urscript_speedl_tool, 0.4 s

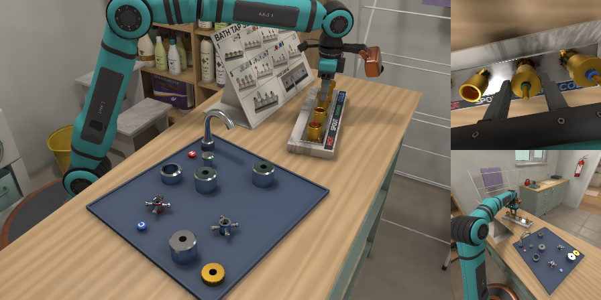R 295 570 1106, 0 100 0, 31 0 95, 45. Base. Camera 652, -1 58 82, 100 1 0

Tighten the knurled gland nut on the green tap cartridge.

speedl(in_tool([0.000, 0.005, 0.001, 0.00, 0.00, 2.08]), a=5)
rq_move(174)
set_base([0.000, 0.000, 0.000])
